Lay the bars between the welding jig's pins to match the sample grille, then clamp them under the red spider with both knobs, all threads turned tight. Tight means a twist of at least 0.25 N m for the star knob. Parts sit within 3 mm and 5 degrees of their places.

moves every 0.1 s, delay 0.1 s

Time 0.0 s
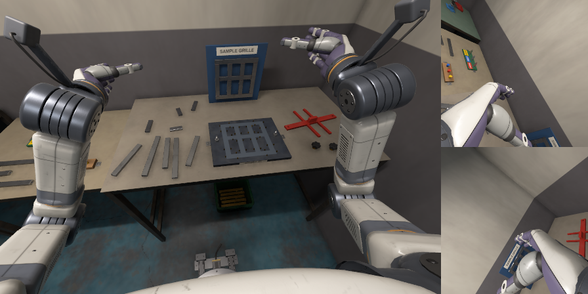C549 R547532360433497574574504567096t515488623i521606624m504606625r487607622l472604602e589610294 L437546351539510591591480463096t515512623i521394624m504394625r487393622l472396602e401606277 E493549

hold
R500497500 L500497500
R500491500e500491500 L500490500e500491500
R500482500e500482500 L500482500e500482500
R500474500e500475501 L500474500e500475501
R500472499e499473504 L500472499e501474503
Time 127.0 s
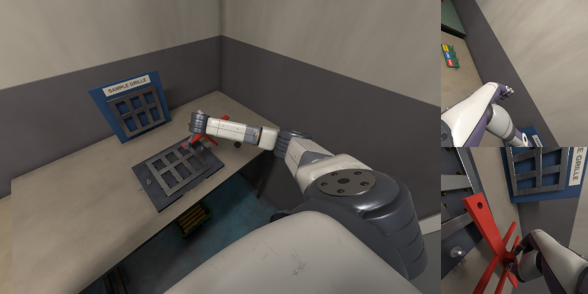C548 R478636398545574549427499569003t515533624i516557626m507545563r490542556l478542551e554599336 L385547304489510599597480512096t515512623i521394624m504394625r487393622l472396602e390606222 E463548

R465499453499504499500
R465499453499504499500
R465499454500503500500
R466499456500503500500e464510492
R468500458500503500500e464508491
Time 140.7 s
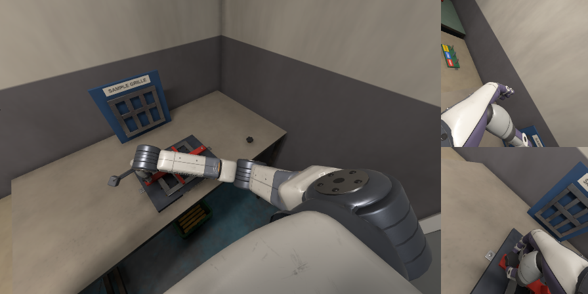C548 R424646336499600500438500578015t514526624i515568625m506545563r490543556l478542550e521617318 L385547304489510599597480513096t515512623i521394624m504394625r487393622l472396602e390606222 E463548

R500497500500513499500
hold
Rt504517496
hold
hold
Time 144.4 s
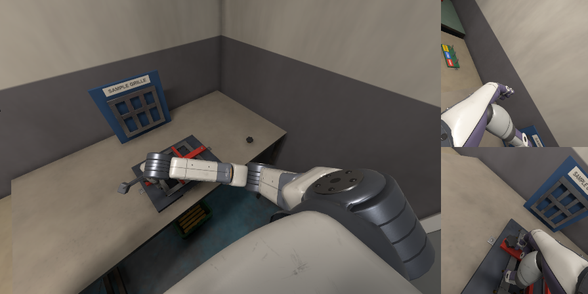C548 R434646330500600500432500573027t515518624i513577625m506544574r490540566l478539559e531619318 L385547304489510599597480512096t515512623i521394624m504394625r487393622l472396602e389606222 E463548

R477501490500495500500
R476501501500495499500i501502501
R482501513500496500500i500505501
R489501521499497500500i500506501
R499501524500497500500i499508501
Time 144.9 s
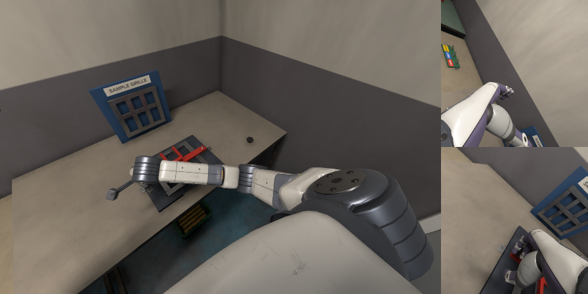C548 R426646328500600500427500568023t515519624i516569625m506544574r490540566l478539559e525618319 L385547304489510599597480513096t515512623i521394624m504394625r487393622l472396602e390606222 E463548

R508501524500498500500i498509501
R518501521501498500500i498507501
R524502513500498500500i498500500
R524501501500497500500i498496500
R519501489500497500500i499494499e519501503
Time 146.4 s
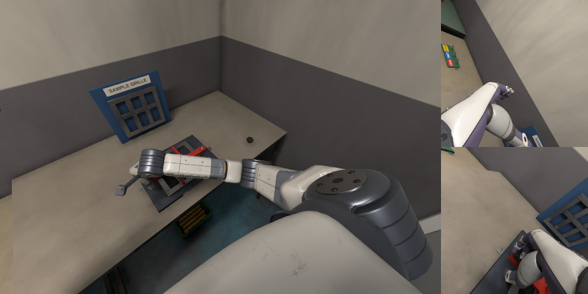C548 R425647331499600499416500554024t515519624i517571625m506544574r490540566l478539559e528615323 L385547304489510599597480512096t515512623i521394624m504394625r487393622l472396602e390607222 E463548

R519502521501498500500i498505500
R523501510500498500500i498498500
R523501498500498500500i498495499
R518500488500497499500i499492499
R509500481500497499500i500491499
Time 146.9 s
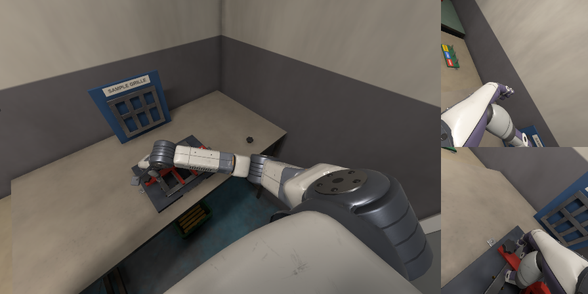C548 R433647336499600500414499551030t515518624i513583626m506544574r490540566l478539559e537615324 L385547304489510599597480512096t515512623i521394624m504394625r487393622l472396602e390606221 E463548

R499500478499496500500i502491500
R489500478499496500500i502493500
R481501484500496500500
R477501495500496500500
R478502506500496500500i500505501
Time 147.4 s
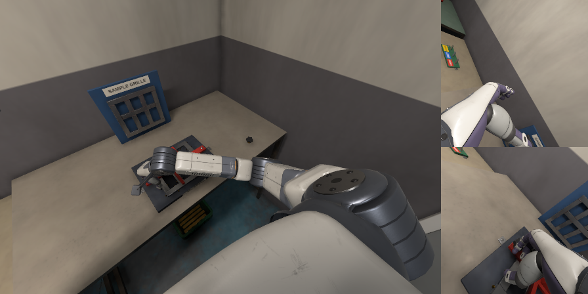C548 R431647328499600500411500546023t515518624i515568625m506544574r490540566l478539559e533616323 L385547304489510599597480513096t515512623i521394624m504394625r487393622l472396602e390607222 E463548

R482501517500496500500i500507501
R486501525500497500500i499509501
R490500526500498500500i499509501
Ri498507500
Ri498503500
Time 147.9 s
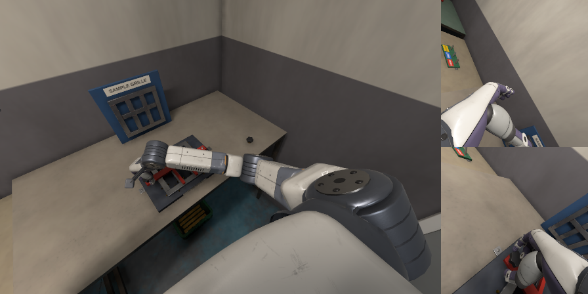C548 R424647336500600499409500541027t515519624i516577626m506544574r490540566l478539559e529613325 L385547304489510599597480513096t515512623i521394624m504394625r487393622l472396602e390607222 E463548

R500499500i499499500
Ri500497500
hold
hold
R499501501
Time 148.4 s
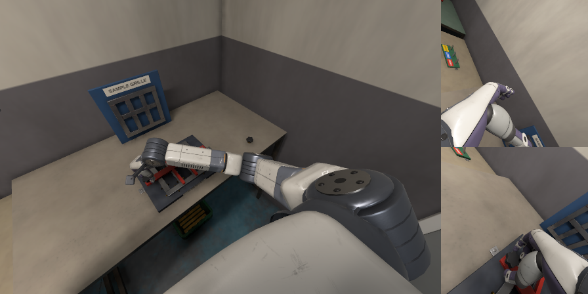C548 R424647336500600499409500541026t515518624i515576626m506544574r490540566l478539559e528613325 L385547304489510599597480512096t515512623i521394624m504394625r487393622l472396602e390607222 E463548

hold
hold
hold
R500500500500479500500t500501500i500499500
R500500500500459500500
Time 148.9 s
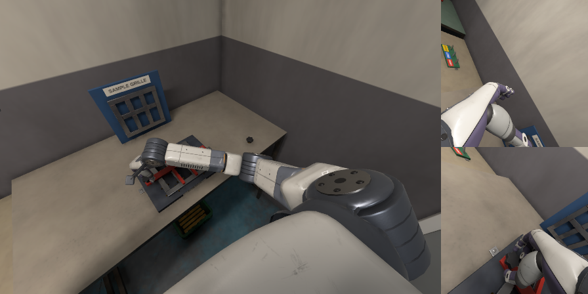C548 R424647336500600499406500533026t515518624i515575626m506544574r490540566l478539559e529612326 L385547304489510599597480512096t515512623i521394624m504394625r487393622l472396602e390607222 E463548

R500500502500448500500
R500500501500449500500
R500499501500465501500
R499498500499483501500
hold
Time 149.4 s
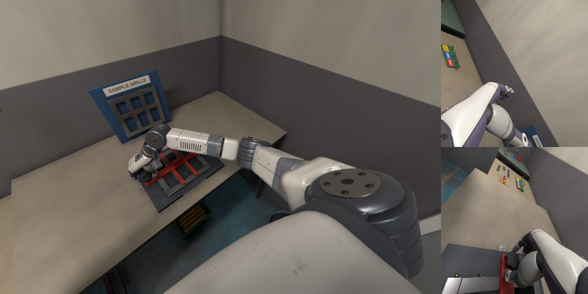C548 R424647336500600500405500468025t515519624i515575626m506544574r490540566l478539559e526603332 L385547304489510599597480513096t515512623i521394624m504394625r487393622l472396602e390606222 E463548

R500499500t500504500i500495500
Rt500505500i500494500
Ri500494500
Rt500504500i500494500
Rt500504500i500494500
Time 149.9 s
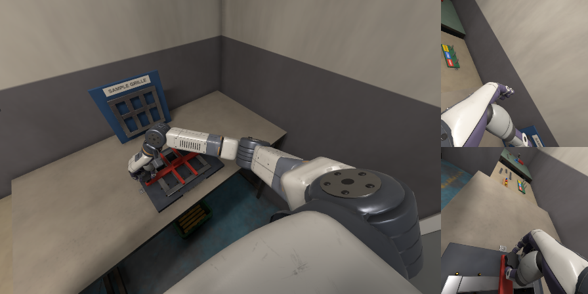C548 R424647336500600499405500468017t515524625i515568626m506544574r490540566l478539559e526603332 L385547304489510599597480512096t515512623i521394624m504394625r487393622l472396602e390607222 E463548

Rt500504499i501495499
Rt501517495i503482494m500500498r500500498l501500498
Rt503530489i505471488m500500497r500500497
Rt503534487i505466485l501500497
Rt503534487i505466485m500500497r500500497
Rm500500497r500500497l501500497
Rt505533487m500500497
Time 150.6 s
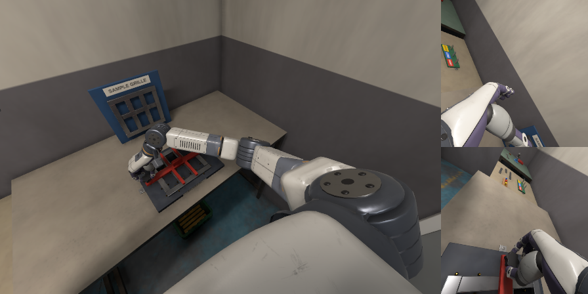C548 R424647336500600499405500468014t514526624i516566625m507544570r490540562l479539556e525604332 L385547304489510599597480512096t515512623i521394624m504394625r487393622l472396602e390607222 E463548

Rt506534487i505467485m500500497r500500497l500500498
Rm500500497l500500498
hold
Rm500500497r500501498l500501498
R501500500
hold
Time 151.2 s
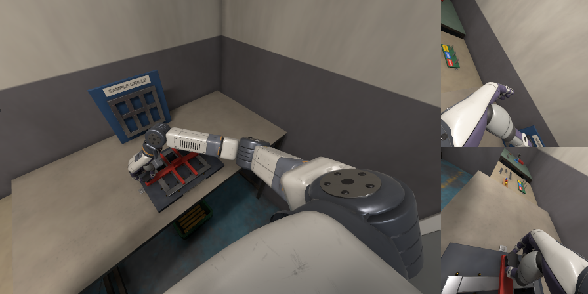C548 R424647336500600499405500468014t514526624i516566625m507544565r491540558l479540552e526603332 L385547304489510599597480512096t515512623i521394624m504394625r487393622l472396602e390607222 E463548

Rm500501498r499501498l500501499
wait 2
R501500500500514500500t506534486r500502499l500501499
R501500500500528500500
R501500500500537500500
R501500500500538500500
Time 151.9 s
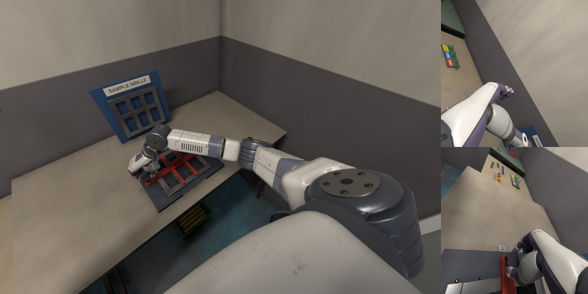C548 R424647336500600499400500491015t514526624i516567625m507545563r490543556l478542551e529606331 L385547304489510599597480512096t515512623i521394624m504394625r487393622l472396602e390606222 E463548

R500500500500537500500
R500500500501538500500
R501500500501538500500
R500500500500537500500
R500500500500537499500t507533487
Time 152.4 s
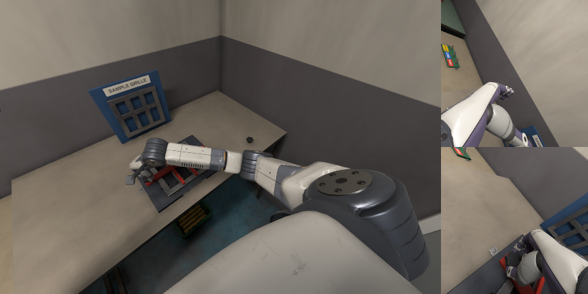C548 R424647336499600500414499551014t514527624i516567625m507545563r490543556l478542550e527614324 L385547304489510599597480512096t515512623i521394624m504394625r487393622l472396602e390606222 E463548

R501499500500538499500
R501500500500538499500e474508482
R501500501500538500500t511533487
R501499501500538500500
R502499501500536499500t515533486
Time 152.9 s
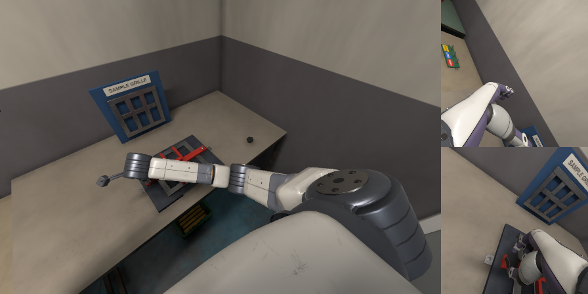C548 R424647336499600499461500592014t509527623i517566625m507545563r490543556l478542550e515618314 L385547304489510599597480513096t515512623i521394624m504394625r487393622l472396602e390606222 E463548

R502499500500528499500
R502499500501520499500t518533486
R501499500500497500500t520534486
hold
Rt522534486
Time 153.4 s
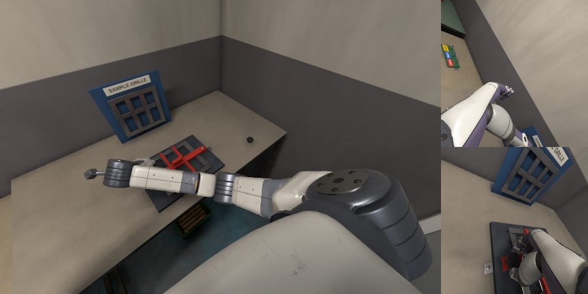C548 R424647336499600500485500599014t507527623i518566625m507545563r490543556l478542550e510618311 L385547304489510599597480512096t515512623i521394624m504394625r487393622l472396602e390606222 E463548

hold
hold
R501500499500509500500t521535485
R501500499500516500500
R500500499500515500500
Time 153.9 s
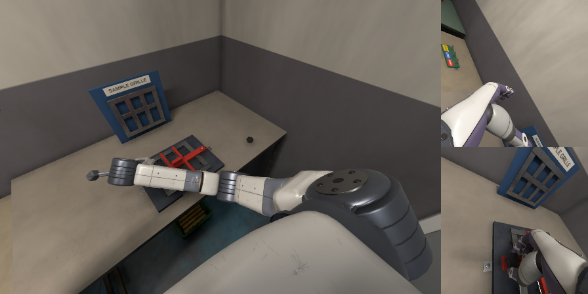C548 R423647336498600500489500599014t509527623i518566625m507545563r490543556l478542550e508618309 L385547304489510599597480512096t515512623i521394624m504394625r487393622l472396602e390606222 E463548

hold
hold
hold
Rt512518495i500481494
R500498499500501500500t499500500i500499500
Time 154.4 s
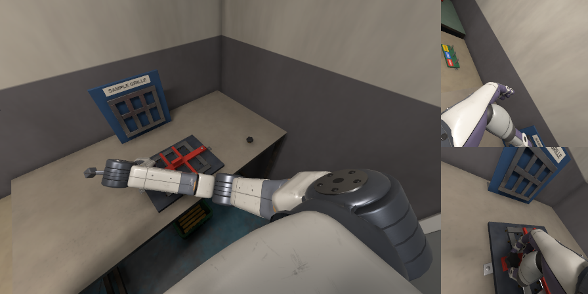C548 R423647336498600500497500600014t508527623i518566625m507545563r490543556l478542550e506618308 L385547304489510599597480512096t515512623i521394624m504394625r487393622l472396602e390606222 E463548

R500493499t500498500i500502500
R502486500t501496500i500504500
R508476504t503489500i499509500m500499503r500499502l500499501
R516472508500499500500t504496501i498504500m500499505
R529477517500497500500t505493501i498506500m500499507r500498506l501498505e524498519
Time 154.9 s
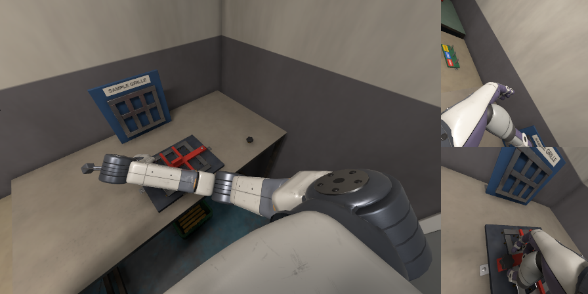C548 R426639338498600500498500600026t509518624i518575626m507544565r490542557l478541551e507617311 L385547304489510599597480512096t515512623i521394624m504394625r487393622l472396602e390606222 E463548

R541487524499495499500t505498501i498502500m500500506r500499504l501499504e539501522
R550495529499493499500m500500506l500500505e551503522
R552498529500491500500i499501500r500500502l500499504e556503518
R553499529500490500500t501500500r500500502l500499504e560501516
R552500528500490500500m500500501e559497513
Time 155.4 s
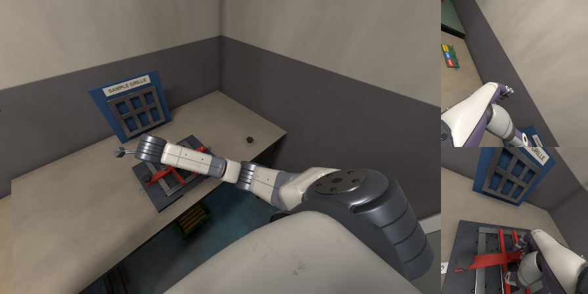C548 R449635351498600500485500599029t514516625i516577626m507544573r490541562l478539558e531618320 L385547304490510599597480512096t515512623i521394624m504394625r487393622l472396602e390606222 E463548

R551500528500490499500r500500502
R550500529500489499500r500500502
R551500529500489500500
R552500529500489500500r500500502
R551500528500490500500r500499501
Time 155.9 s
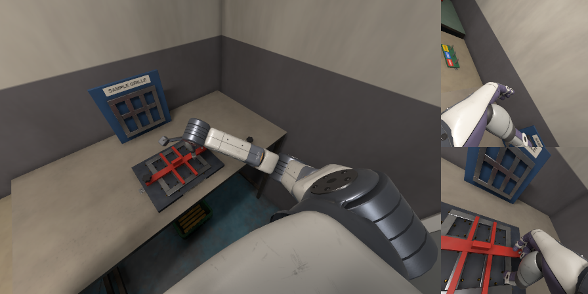C548 R474635365499600500467500595029t515516625i515577626m507544574r490541565l478539559e561613324 L385547304490510599597480512096t515512623i521394624m504394625r487393622l472396602e390606222 E463548

R551500529500490500500r500499501e557473500
R550500528500490500500
R551500529500489500500
R552500529500489500500
R552500529500489500500
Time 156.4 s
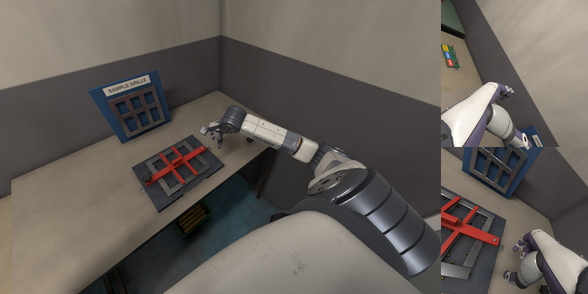C548 R500635379499600499450500587029t515516625i515577626m507544574r490540566l478539559e587598323 L385547304490510599597480512096t515512623i521394624m504394625r487393622l472396602e390606222 E463548

R551501529500490499500
R552501529500490499500
R552501529500490500500
R551503529500490500500
R547510527500491500500
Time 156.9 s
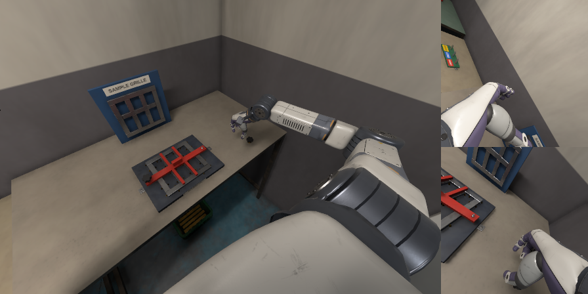C548 R525636394500600499436501577029t515516625i515577626m507544574r490540566l478539559e601580320 L385547304490510599597480512096t515512623i521394624m504394625r487393622l472396602e390606222 E463548

R541519523500493500500
R529526516500496500500
R517529509500498500500
R506524504
R502518501
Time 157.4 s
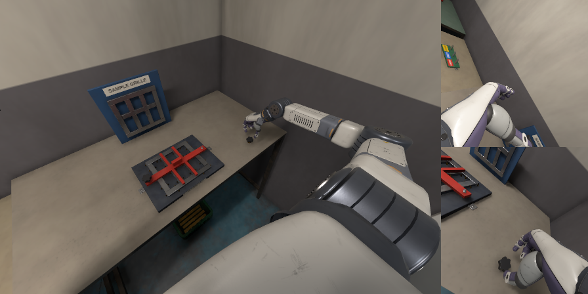C548 R538646401500600499431500572029t515516625i515577626m507544574r490540566l478539559e602581319 L385547304489510599597480512096t515512623i521394624m504394625r487393622l472396602e390606222 E463548

R500509500
hold
hold
hold
R500503501501499500500
R500507501501498500500
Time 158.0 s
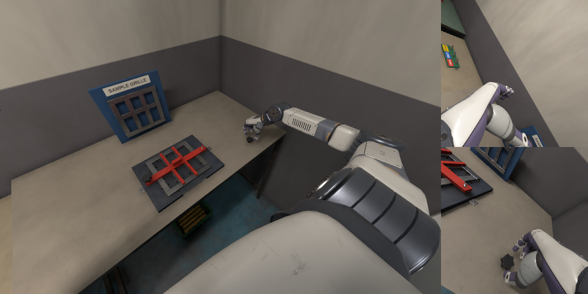C548 R538650401500600500431500572029t515516625i515577626m507544574r490540566l478539559e601585319 L385547304489510599597480512096t515512623i521394624m504394625r487393622l472396602e390606222 E463548

R501512501
R501514501500499500500t501501500i500499500
R500513501t501506499i500494499r500500499
R500509501t500501500i499499500r499500500
Rt500506499i500494499r500500499
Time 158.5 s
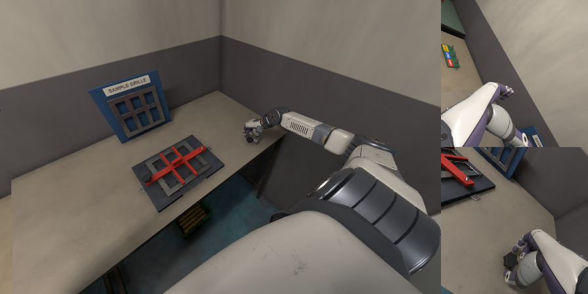C548 R538655402500600500429500571024t515519624i515573625m507544574r490540565l478539559e599588318 L385547304489510599597480512096t515512623i521394624m504394625r487393622l472396602e390606222 E463548

R500502500t500499500i500501500r500500501
Ri500501500
Rt500503500i500497500
hold
hold
Rt500504500i500496500
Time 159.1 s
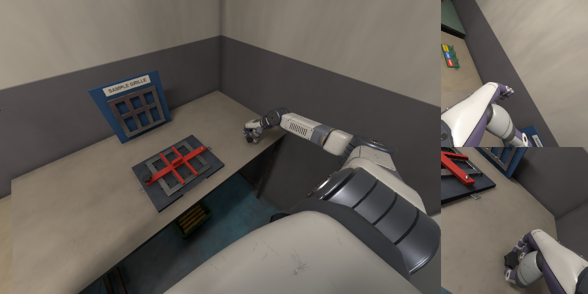C548 R538656402500600500429500571019t515523624i515570625m507544574r490540566l478539559e598589318 L385547304489510599597480512096t515512623i521394624m504394625r487393622l472396602e390606222 E463548

Ri500496500
Rt500499500i500499500
Rt500505499i500495499r500500499
Rt501512497i502489497m500500497r500500497l501501498
Rt501517496i502485496
Ri502485496m500500497r500500497l501501497
R500496500t501516496i502484496m500500497r500500497
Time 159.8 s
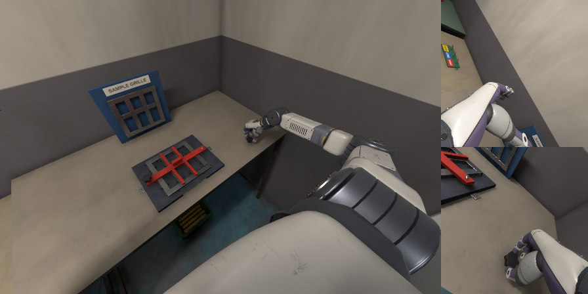C548 R538656402500600500429500571015t515525624i516568625m507544571r490540564l479540557e598589318 L385547304489510599597480512096t515512623i521394624m504394625r487393622l472396602e390606222 E463548

R500490500m500500497r500500497l500500498
R500480500m500500497r500500497l500500498
R499471499500499500500m500500497r500500497l500500498
R492463497500497500500
R481458494500494500500m500500497r500501497l500501498
